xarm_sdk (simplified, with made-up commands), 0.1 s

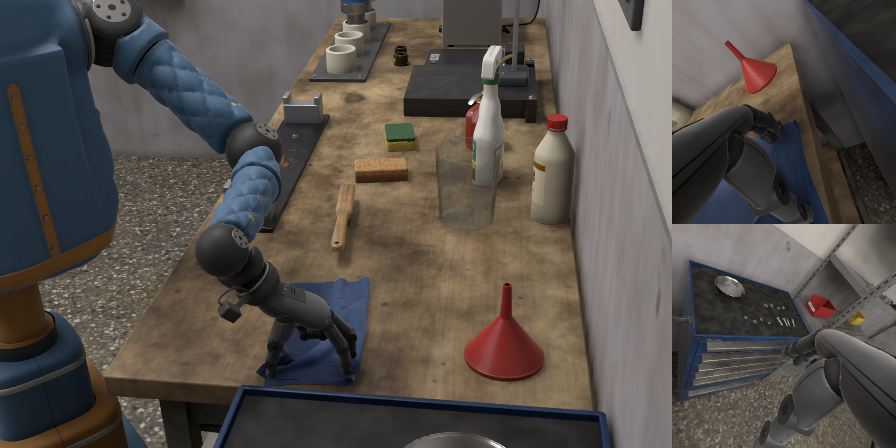R 431 -100 400, 0 0 -100, 100 0 0, 96, tips 17 -13 122, 29 106 124, 6 107 125, -18 107 121. L 570 270 17, -1 0 -100, -47 -88 1, 90, tips 17 6 123, 28 -99 124, 6 -101 124, -13 -40 67. Camera 1445 -249 781, -74 49 -47, 57 82 -5
right.set_servo_cartesian([430.5, -100.4, 400.4, 179.9, -0.2, 90.0])
right.set_gripper_position(850)
right.move_thumb(16.8, -12.7, 121.9)
right.move_index(29.1, 105.9, 123.5)
right.move_middle(5.6, 107.0, 124.6)
right.move_ring(-18.0, 106.8, 121.1)
left.set_servo_cartesian([570.3, 270.4, 16.5, 179.7, 0.4, -27.8])
left.set_gripper_position(795)
left.move_thumb(16.5, 6.2, 123.0)
left.move_index(28.4, -99.3, 124.0)
left.move_middle(5.6, -101.0, 123.8)
left.move_ring(-13.1, -40.3, 66.8)

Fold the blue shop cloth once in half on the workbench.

right.set_servo_cartesian([430.7, -100.0, 400.4, 179.8, -0.2, 90.0])
left.set_servo_cartesian([568.9, 269.6, 13.2, 179.2, 0.5, -27.8])
left.set_gripper_position(814)
left.move_thumb(16.7, 6.3, 122.9)
left.move_index(28.4, -98.5, 124.8)
left.move_middle(5.6, -106.0, 123.9)
left.move_ring(-13.1, -40.4, 66.8)
